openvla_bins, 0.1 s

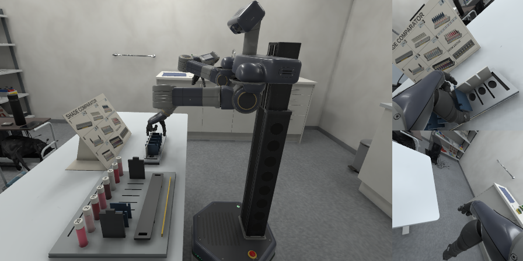R 20 -360 1612, -4 92 38, -78 -27 57, 96, tips 15 -12 123, 21 106 124, 4 106 125, -13 107 122, -28 104 102. L -226 19 1161, -4 93 38, 100 2 4, 51, tips 15 -1 125, 15 -92 126, 6 -42 70, -10 -41 62, -22 -40 56. Base. Camera 550, 4 -92 -38

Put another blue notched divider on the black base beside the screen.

128 128 128 128 128 128 255 128 128 128 128 128 128 128 128 128 128 128 128 128 128 128 128 128 128 128 128 128 138 128 128 128 128 128 128 128 128 128 128 128 128 128 128 129 128 128 128
